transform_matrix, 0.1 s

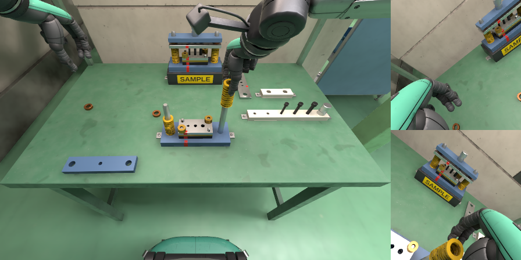R 479 -87 217, 1 2 -100, 100 0 1, 26, tips 14 25 124, 24 65 126, 6 65 125, -10 43 56, -22 42 51. L 521 287 261, 0 0 -100, -100 0 0, 45, tips 15 -16 124, 24 -77 125, 6 -77 126, -10 -40 66, -21 -40 59. Base. Head 0 44. Camera 136 0 466, 62 0 -78, 0 -100 0
right matrix: 0.002 1.000 0.009 0.479 1.000 -0.002 0.015 -0.087 0.015 0.009 -1.000 0.217; gripper: 0.026; thumb: 0.014 0.025 0.124; index: 0.024 0.065 0.126; middle: 0.006 0.065 0.125; ring: -0.010 0.043 0.056; little: -0.022 0.042 0.051
left matrix: 0.001 -1.000 -0.005 0.521 -1.000 -0.001 0.000 0.287 0.000 0.005 -1.000 0.261; gripper: 0.045; thumb: 0.015 -0.016 0.124; index: 0.024 -0.077 0.125; middle: 0.006 -0.077 0.126; ring: -0.010 -0.040 0.066; little: -0.021 -0.040 0.059
base: 0.000 0.000 0.000
head: 0.001 0.771

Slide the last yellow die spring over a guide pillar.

right matrix: 0.001 1.000 0.023 0.480 1.000 -0.002 0.029 -0.086 0.029 0.023 -0.999 0.202; gripper: 0.011; thumb: 0.016 0.039 0.121; index: 0.022 0.056 0.123; middle: 0.006 0.061 0.124; little: -0.021 0.042 0.051
